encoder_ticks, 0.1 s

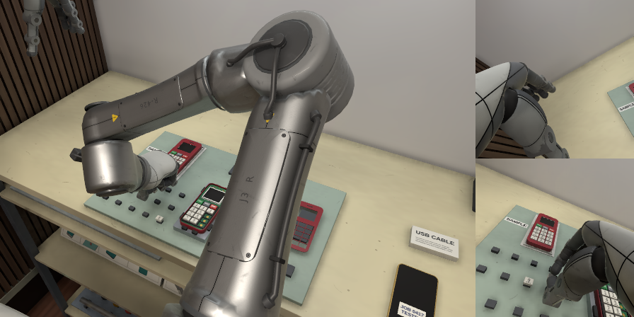R joints 121 34 -100 117 -112 73 -44, 516 46 51, 16 20 -97, 95 -28 10, 0, tips 18 40 123, 19 60 124, 7 47 75, -10 44 66. L joints 87 68 -34 113 83 -108 60, 595 263 323, 0 0 -100, -100 0 0, 104, tips 9 10 133, 25 -112 135, 7 -113 135, -11 -113 131. Torso joints 554. Camera 25 -299 628, 73 23 -65, 32 -95 2
3428,2430,915,3378,777,2881,1542,0,18,40,123,19,60,124,7,47,75,-10,44,66,3036,2824,1657,3338,2995,824,2732,104,9,10,133,25,-112,135,7,-113,135,-11,-113,131,554

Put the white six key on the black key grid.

3421,2492,904,3435,763,2872,1539,0,18,44,121,20,57,123,7,47,76,-10,44,66,3036,2824,1657,3338,2995,824,2732,104,9,10,133,25,-112,135,7,-113,135,-11,-113,131,554
